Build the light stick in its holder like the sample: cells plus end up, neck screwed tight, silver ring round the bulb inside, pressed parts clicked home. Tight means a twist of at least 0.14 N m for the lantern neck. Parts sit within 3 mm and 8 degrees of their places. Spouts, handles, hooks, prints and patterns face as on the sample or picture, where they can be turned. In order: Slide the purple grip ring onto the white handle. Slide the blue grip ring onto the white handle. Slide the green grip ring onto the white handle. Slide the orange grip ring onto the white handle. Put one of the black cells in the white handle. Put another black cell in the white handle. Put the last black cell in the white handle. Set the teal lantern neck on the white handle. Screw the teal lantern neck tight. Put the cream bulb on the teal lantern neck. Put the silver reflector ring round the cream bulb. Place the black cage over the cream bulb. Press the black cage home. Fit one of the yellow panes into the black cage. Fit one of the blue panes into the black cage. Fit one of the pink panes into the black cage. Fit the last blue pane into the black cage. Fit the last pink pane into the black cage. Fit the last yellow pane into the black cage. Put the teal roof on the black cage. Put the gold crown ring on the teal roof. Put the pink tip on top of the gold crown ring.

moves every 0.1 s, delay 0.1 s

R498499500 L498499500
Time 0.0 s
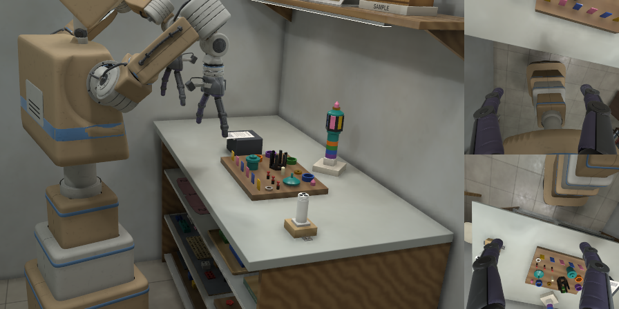C520 R490615614500600500446500584126t500426646i500574647e485532560 L454611684500600500554500416126t500575646i500426647e406532711

R498496500e505503501 L498496500
R498489500e512505502 L498490500e502494500
R499482500e516503503 L499482500e502487501
R499476500e515498504 L499476501e502482500
R498472500e509491505 L498472500e501479498
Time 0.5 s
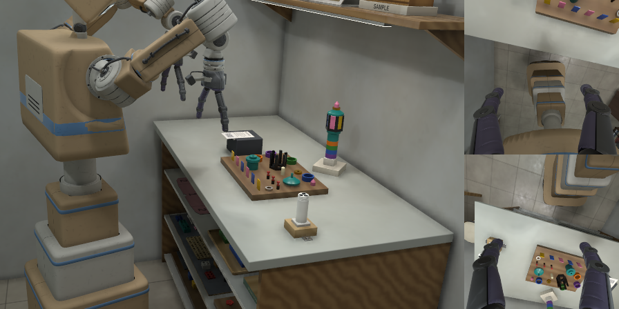C520 R490609614500600500446500584126t500426646i500574647e489533560 L455606684500600500554500416126t500575646i500426647e406528711

R498474501e503484504 L497474500e501480498
R498477501e501481503 L498477500e502481499
R498479500e500480502 L499479501e503482500
R499478500e500479502 L499478500e502482500
R499481500e501481502 L498482500e503484501
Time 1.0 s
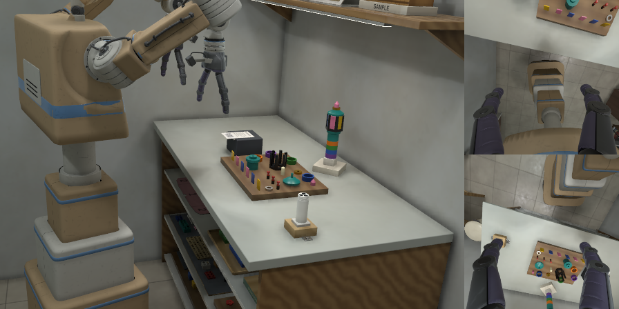C520 R490596614500600500446500584126t500426646i500574647e491524561 L455593684500600500554500416126t500575646i500426647e407517711

R498488500e502486502 L498489500e504490502
hold
hold
hold
hold
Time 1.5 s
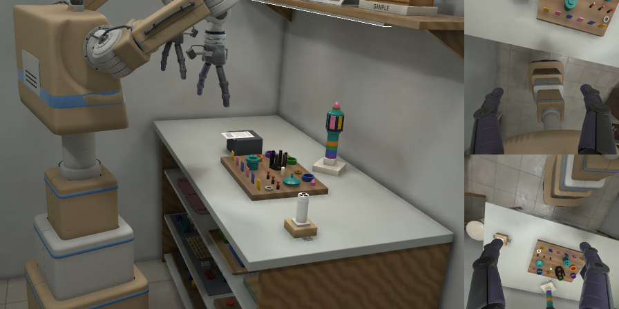C520 R490593614500600500446500584126t500426646i500574647e491518561 L455589684500600500554500416126t500575646i500426647e408512712

hold
B500500498
B500501492
B501501484
B502502474
B502503465
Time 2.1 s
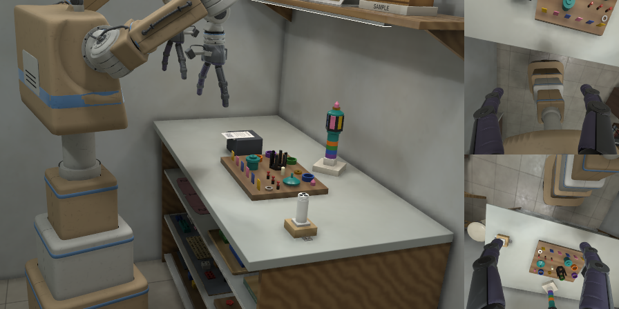C520 R490592612500600500448500585126t500426646i500574647e489518559 L456589683500600500552500415126t500575646i500426647e410512711

B503503456
B503503449
B503504442
B504505436
B505505431
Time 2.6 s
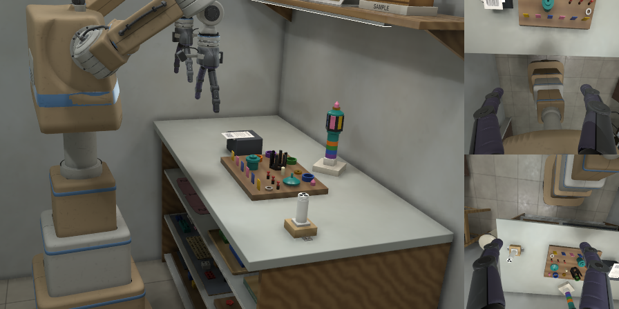C520 R487592599500600500461500592126t500426646i500574647e476518544 L464589674500600500539500408126t500575646i500426647e424512709

B505505426
R499499501 B505506422
B505506421
B505506420
B505506418
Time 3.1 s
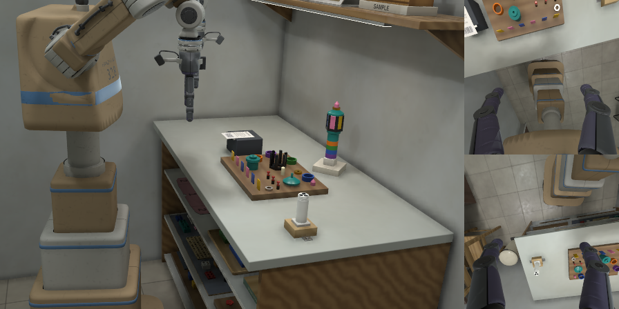C520 R474592575500600500491500600126t500426646i500574647e451518527 L475589653500600500509500400126t500575646i500426647e446512699

B504505422
B505505423
B505505427
B504505431
B504505436
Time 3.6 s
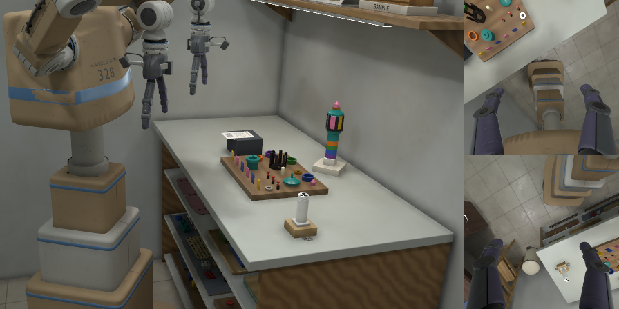C520 R456592556500600500521500598126t500426646i500574647e419518517 L480589630500600500479500402126t500575646i500426647e466512683

B503504443
L499499502 B503504450
B503503458
B502503466
B501502474
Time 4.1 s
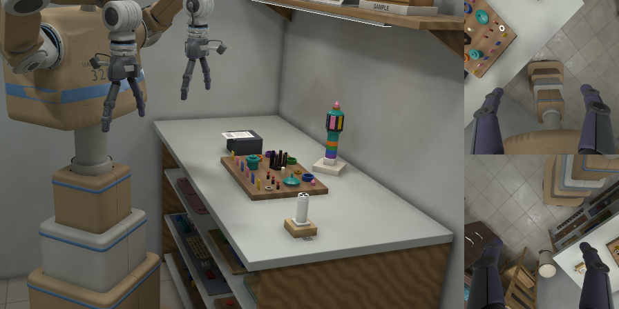C520 R440592546500600500541500591126t500426646i500574647e396518516 L479589614500600500459500409126t500575646i500426647e476512669

B501501483
hold
hold
hold
hold
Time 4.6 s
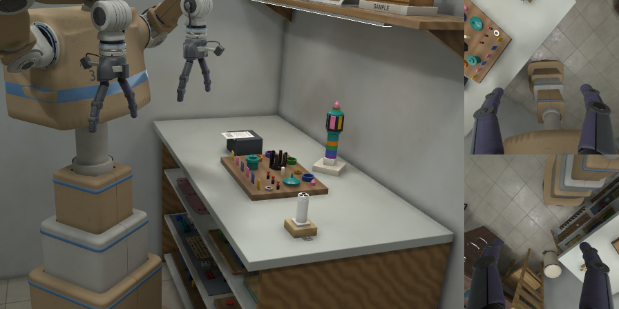C520 R435592544500600500546500589126t500426646i500574647e390518517 L478589610500600500454500411126t500575646i500426647e478512664

hold
L503501508t500489500i500511500e502498505
L508504516500499500500t500488500i500512500e505495514
L514507527500497500500t500489500i500511500e509494525
L519509537500496500500t500493499i500510499e514498533
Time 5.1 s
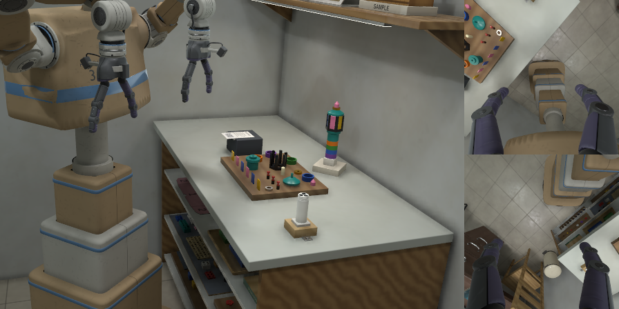C520 R435592544500600500546500589126t500426646i500574647e390518517 L480591614500600501456500410110t500564646i500437647e479511668

L522511544500496500500t500494500i500511500e519503537
L524513546500496500500t500494500i500511500e520507540
L524513545500496500500t500494500i500512500e516508539
L524513546500496500500t500493500i500512500
L524512546500496500500t500493500i500512500
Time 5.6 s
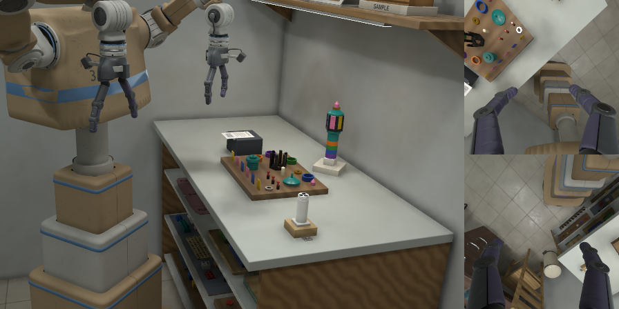C520 R436592544500600500546500589126t500426646i500574647e390518517 L492597635500600500462500408087t500555646i500451647e489513688

L523512545501496500500t500492500i500512500
L524513546501495499500t500492500i500505500
L524512545500495499500t500492500i500505500
L524512545500496500500t500492500i500503500
L523512545501496500500t500498500i500501500
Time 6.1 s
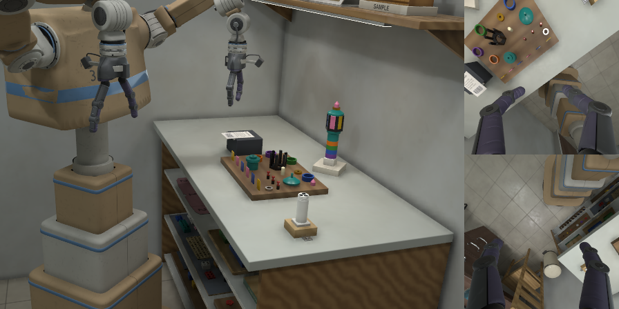C520 R436592544500600500546500589126t500426646i500574647e390518517 L508605662499600499471499404060t500542646i500465647e494519710

L523513545501496499500t500488498i500520495e498511527
L524513545500496499500t500495500i500501500
L524512544500496499500t500498500i500501500
L524512544501495499500t500501501i500492502
L523512544501495499500
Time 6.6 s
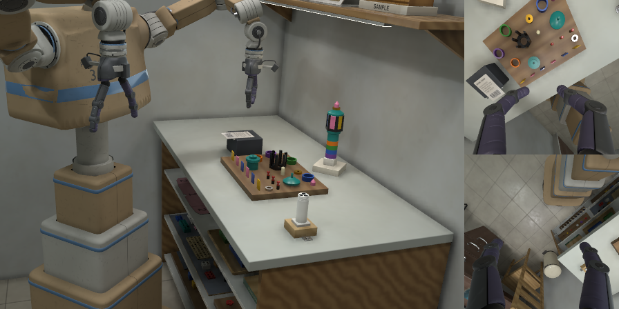C520 R436592545500600500546500589126t500426646i500574647e390518517 L522613686499600499478499402047t500534646i500471646e493527727

L523512544501496499500
L524512545501496499500
L524512544500496499500i500499500
L524512544500496499500
L524512542501496499500
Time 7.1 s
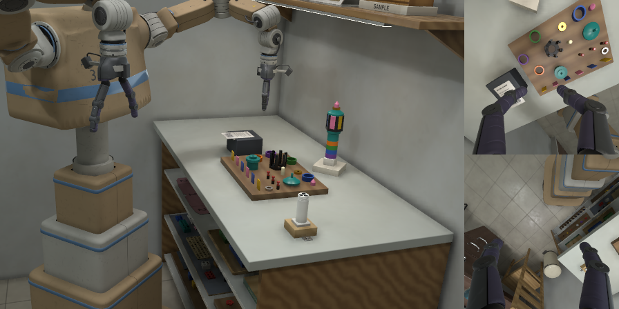C520 R436592545500600500546500589126t500426646i500574647e390518517 L536621710499600499486499401050t500534646i500468647e492535736

L523517540501495499500e510518494
L520523536501495499500e512523492
L512535523501496499500e511528494
L505545508500497499500e509532496
L501550500500497499500e508535495
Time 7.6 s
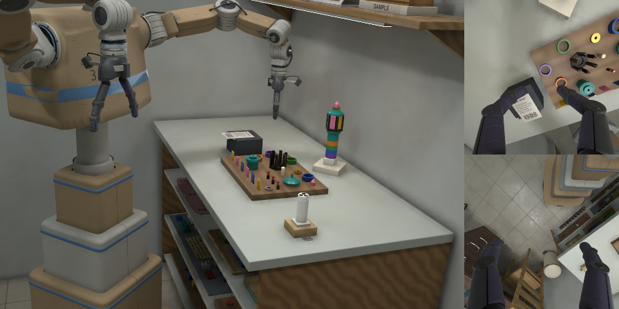C520 R436592545500600500546500589126t500426646i500574647e390518517 L547636728499600500494500400050t500534646i500467647e496545734

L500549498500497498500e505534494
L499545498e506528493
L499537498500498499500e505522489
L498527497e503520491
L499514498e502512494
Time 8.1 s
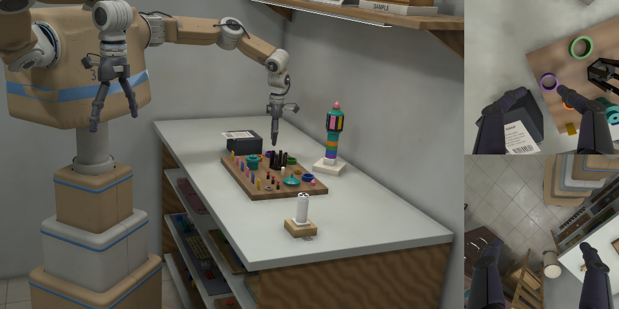C520 R436592545500600500546500589126t500426646i500574647e390518517 L547660728499600500499500400050t500534646i500467647e499562730

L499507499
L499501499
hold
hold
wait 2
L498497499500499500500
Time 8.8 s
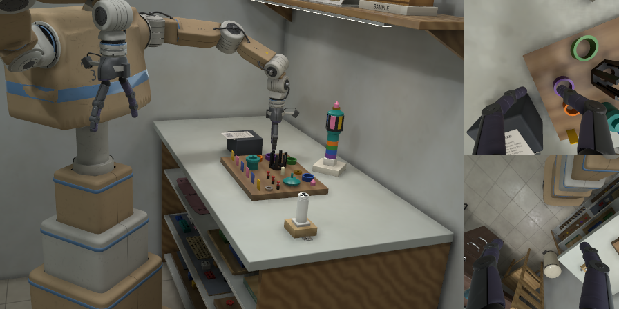C520 R436592545500600500546500589126t500426646i500574647e390518517 L547664728500600500499500400050t500534646i500467647e499565729

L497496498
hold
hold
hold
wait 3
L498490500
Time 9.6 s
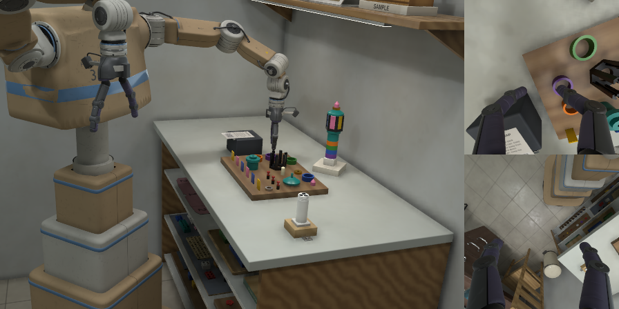C520 R436592545500600500546500589126t500426646i500574647e390518517 L547663728500600500500500400050t500534646i500467647e499564730

L498482499
L498477496500494500500
L497477492500487500500
L496483487500478500500
L495492483500471500500
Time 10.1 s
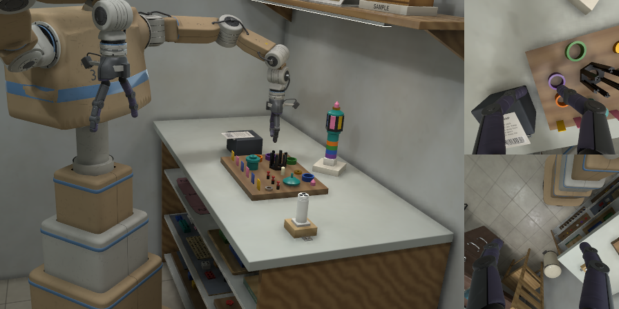C520 R436592545500600500546500589126t500426646i500574647e390518517 L546654725500600500514500401050t500534646i500467647e498560732

L495498483500469500500
L495502483500469500500
L496510486500475500500
L497517491500485500500
L497517495500493500500
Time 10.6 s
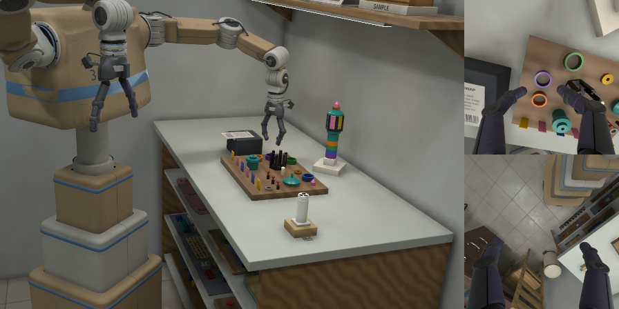C520 R436592545500600500546500589126t500426646i500574647e390518517 L545657717500600500560500420050t500534646i500467647e498561732

L498513498
L499506499
L498501500
hold
hold
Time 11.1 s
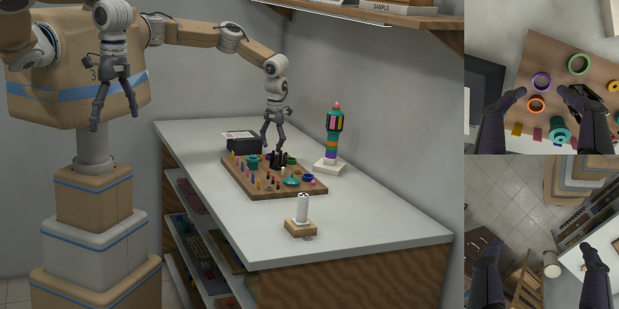C520 R436592545500600500546500589126t500426646i500574647e390518517 L544662717500600500563500422050t500534646i500467647e499565730

hold
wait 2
L499504499
L499510499
L499513499
L499514499
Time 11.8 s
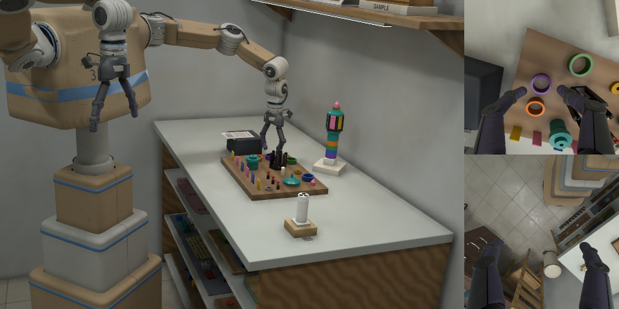C520 R436592545500600500546500589126t500426646i500574647e390518517 L545666717500600500563500422050t500534646i500467647e499566729

L499512499
L498509500
L498505500
hold
hold
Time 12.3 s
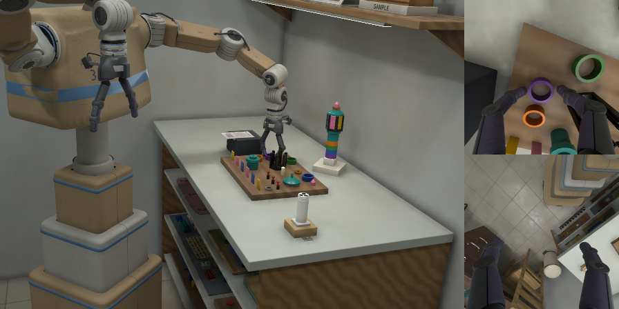C520 R436592545500600500546500589126t500426646i500574647e390518517 L545671716500600500563500422050t500534646i500467647e500570726

hold
Lt500495500i500505500
hold
Lt500494500i500505500
Lt500494500i500505500
Lt500494500i500505500
Lt500497499i500504499
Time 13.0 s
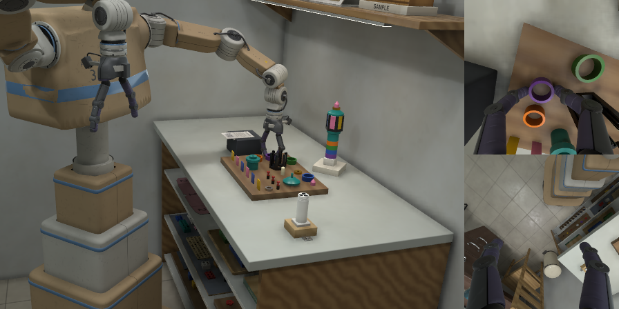C520 R436592545500600500546500589126t500426646i500574647e390518517 L545671717500600500563500422039t500528646i500472647e500570726

Lt500493498i500512497
Lt500489496i500519494
L499495499t500487496i500521493
L499489499t500486495i500521493
L498480500t500486496
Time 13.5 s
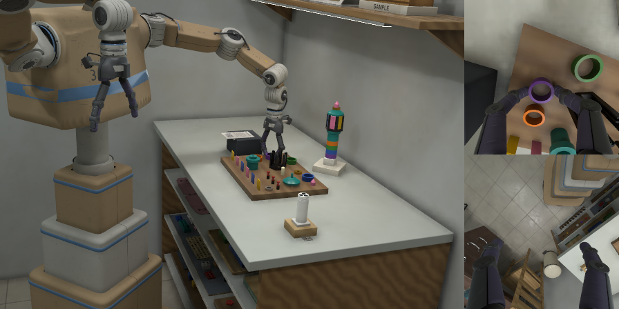C520 R436592545500600500546500589126t500426646i500574647e390518517 L545671716500600500563500422035t500526646i500474646e500570726

L498469500
L498462495
L496461484
L494467471
L493479459
